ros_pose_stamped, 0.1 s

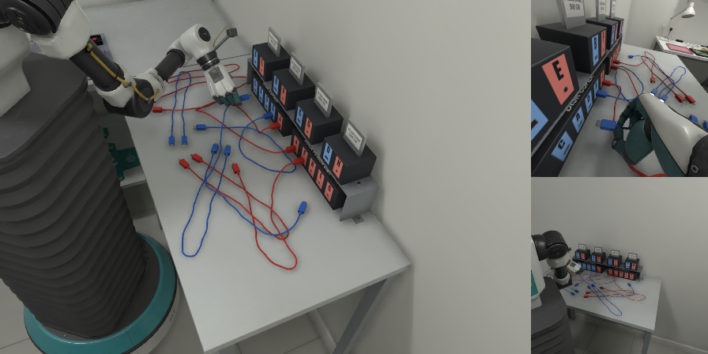R 416 -421 32, 24 -39 -89, -85 -53 0, 0, tips 17 37 106, 19 53 108, 7 45 63, -10 43 56, -22 42 51. Base. Camera -555 -717 825, 65 13 -75, 25 -97 6
pose: {position: {x: 0.4160, y: -0.4214, z: 0.0317}, orientation: {x: 0.850, y: -0.472, z: 0.203, w: 0.116}}
gripper: {position: 0.0000}
thumb: {thumb_x: 0.0171, thumb_y: 0.0369, thumb_z: 0.1061}
index: {index_x: 0.0189, index_y: 0.0529, index_z: 0.1085}
middle: {middle_x: 0.0065, middle_y: 0.0446, middle_z: 0.0629}
ring: {ring_x: -0.0098, ring_y: 0.0427, ring_z: 0.0558}
little: {little_x: -0.0221, little_y: 0.0417, little_z: 0.0510}
base: {forward: 0.0000, left: 0.0000, turn_left: 0.000}

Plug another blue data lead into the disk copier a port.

pose: {position: {x: 0.4299, y: -0.4341, z: 0.0149}, orientation: {x: 0.842, y: -0.486, z: 0.202, w: 0.116}}
thumb: {thumb_x: 0.0182, thumb_y: 0.0429, thumb_z: 0.1035}
index: {index_x: 0.0202, index_y: 0.0471, index_z: 0.1054}
middle: {middle_x: 0.0065, middle_y: 0.0445, middle_z: 0.0631}
ring: {ring_x: -0.0100, ring_y: 0.0422, ring_z: 0.0562}
little: {little_x: -0.0214, little_y: 0.0410, little_z: 0.0513}
base: {forward: -0.0001, left: 0.0001, turn_left: 0.000}
